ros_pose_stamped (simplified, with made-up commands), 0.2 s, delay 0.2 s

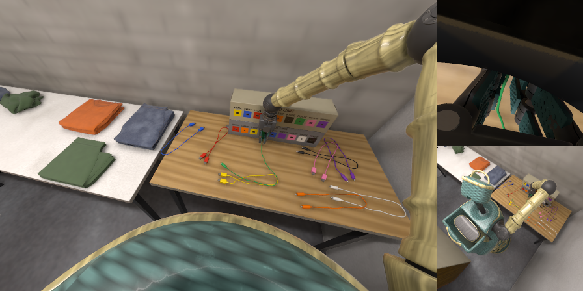R 781 -35 60, 1 -2 -100, 7 -100 2, 13. Base. Camera 123 22 702, 63 19 -76, 30 -96 0
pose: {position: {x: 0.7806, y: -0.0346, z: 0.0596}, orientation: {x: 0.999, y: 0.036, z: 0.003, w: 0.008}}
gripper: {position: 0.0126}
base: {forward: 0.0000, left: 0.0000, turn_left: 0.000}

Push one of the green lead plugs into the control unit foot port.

pose: {position: {x: 0.7959, y: -0.0333, z: 0.0597}, orientation: {x: 0.999, y: 0.036, z: 0.009, w: 0.007}}
gripper: {position: 0.0000}
base: {forward: 0.0002, left: 0.0000, turn_left: 0.000}
